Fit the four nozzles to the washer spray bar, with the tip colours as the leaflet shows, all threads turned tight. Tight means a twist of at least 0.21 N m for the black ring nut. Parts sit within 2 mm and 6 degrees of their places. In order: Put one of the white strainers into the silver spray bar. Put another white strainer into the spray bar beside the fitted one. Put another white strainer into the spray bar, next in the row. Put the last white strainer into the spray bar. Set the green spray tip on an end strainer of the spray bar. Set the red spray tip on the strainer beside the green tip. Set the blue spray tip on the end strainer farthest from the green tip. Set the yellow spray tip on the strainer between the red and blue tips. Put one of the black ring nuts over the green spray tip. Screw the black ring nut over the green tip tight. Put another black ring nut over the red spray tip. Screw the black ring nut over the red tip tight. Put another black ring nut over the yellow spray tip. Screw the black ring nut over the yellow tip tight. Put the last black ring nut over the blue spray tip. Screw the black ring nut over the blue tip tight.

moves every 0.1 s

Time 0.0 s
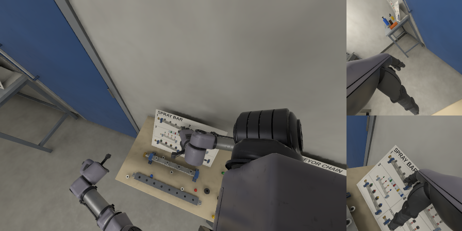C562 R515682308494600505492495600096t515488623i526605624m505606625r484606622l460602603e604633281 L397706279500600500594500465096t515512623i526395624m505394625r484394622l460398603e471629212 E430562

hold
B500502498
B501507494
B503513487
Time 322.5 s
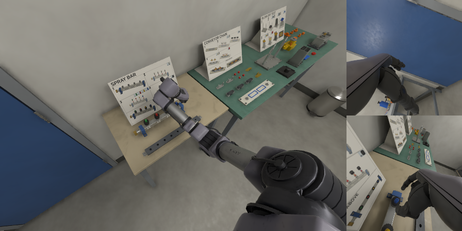C556 R506664388475595517585513552028t515517624i523576625m505544574r489540566l473538559e544640304 L375681206434573482566545439096t515512623i526395624m505394625r484394622l460398603e474648135 E447556

R513486485514474514500
R513490484512476513500
R511493486510479511500
R508496490507484509500
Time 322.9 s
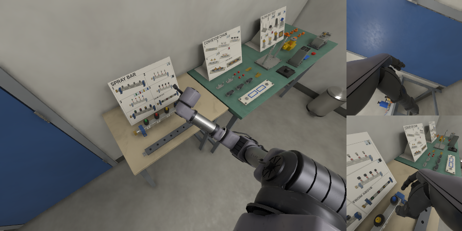C556 R510659382455587521562513577028t515517624i523576625m505544574r489540566l473538559e578640300 L375681206434573482566545439096t515512623i526395624m505394625r484394622l460398603e474648135 E447556

R505498493505490506500
R503499496503495504500
R501500499501497502500
R501500500
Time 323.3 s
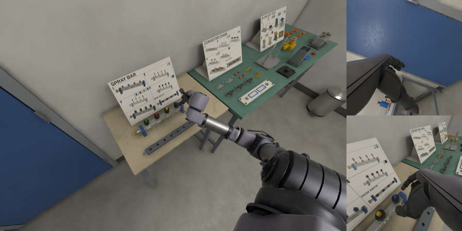C556 R511658379445581520550512586028t515517624i523576625m505544574r489540566l473538559e590635301 L375681206434573481566545439096t515512623i526395624m505394625r484394622l460398603e474648135 E447556

hold
hold
hold
hold
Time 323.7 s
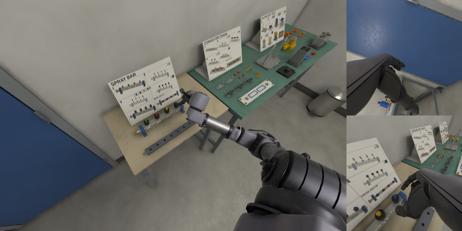C556 R512658379445581520549512586028t515517624i523576625m505544574r489540566l473538559e591635301 L375681206434572481566545439096t515512623i526395624m505394625r484394622l460398603e474648135 E447556

hold
hold
hold
hold
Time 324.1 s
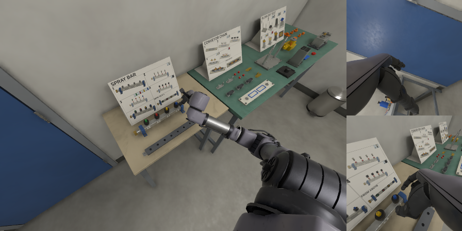C556 R512658379445581520549512586028t515517624i523576625m505544574r489540566l473538559e591635301 L375681206434572481566545439096t515512623i526395624m505394625r484394622l460398603e474648135 E447556

done
